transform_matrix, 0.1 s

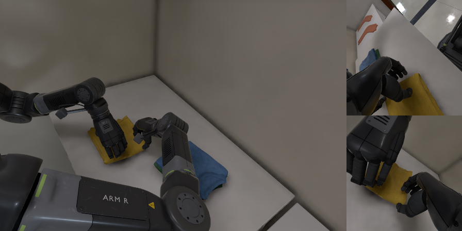R 450 -35 62, -5 21 -98, 18 97 19, 35, tips 15 22 124, 21 72 125, 4 73 125, -13 73 122, -28 75 109. L 340 4 66, 17 17 -97, 16 97 20, 37, tips 15 -21 124, 21 -73 126, 4 -73 125, -13 -73 121, -27 -75 109. Base. Camera 86 -498 682, 58 51 -64, 70 -71 8
right matrix: -0.983 0.175 -0.051 0.450 0.161 0.965 0.205 -0.035 0.086 0.193 -0.977 0.062; gripper: 0.035; thumb: 0.015 0.022 0.124; index: 0.021 0.072 0.125; middle: 0.004 0.073 0.125; ring: -0.013 0.073 0.122; little: -0.028 0.075 0.109
left matrix: -0.972 0.162 0.168 0.340 0.191 0.966 0.175 0.004 -0.134 0.202 -0.970 0.066; gripper: 0.037; thumb: 0.015 -0.021 0.124; index: 0.021 -0.073 0.126; middle: 0.004 -0.073 0.125; ring: -0.013 -0.073 0.121; little: -0.027 -0.075 0.109
base: 0.000 0.000 0.000

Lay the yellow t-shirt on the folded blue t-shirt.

right matrix: -0.983 0.175 -0.050 0.447 0.161 0.965 0.205 -0.036 0.085 0.194 -0.977 0.054; gripper: 0.037; thumb: 0.015 0.021 0.124; index: 0.021 0.073 0.125; middle: 0.004 0.072 0.125; ring: -0.013 0.074 0.122
left matrix: -0.972 0.162 0.172 0.337 0.191 0.967 0.169 -0.005 -0.139 0.198 -0.970 0.054; index: 0.021 -0.072 0.126; middle: 0.004 -0.073 0.126
